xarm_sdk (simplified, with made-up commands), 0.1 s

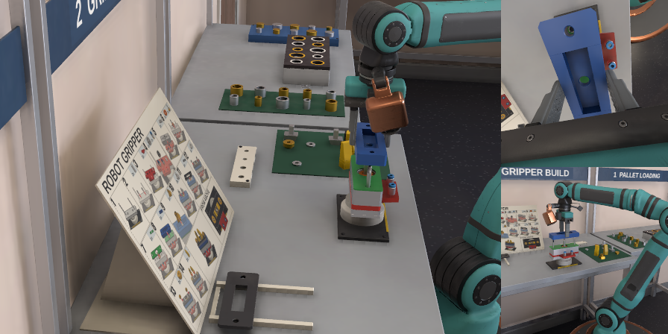R 350 103 175, 0 0 -100, -99 17 0, 56. Camera 729 1506 798, -9 -90 -43, -100 9 3
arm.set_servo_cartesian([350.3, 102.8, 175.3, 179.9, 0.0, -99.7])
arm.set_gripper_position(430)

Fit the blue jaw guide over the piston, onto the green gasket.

arm.set_servo_cartesian([351.0, 102.8, 170.5, 179.9, -0.1, -99.7])
arm.set_gripper_position(353)
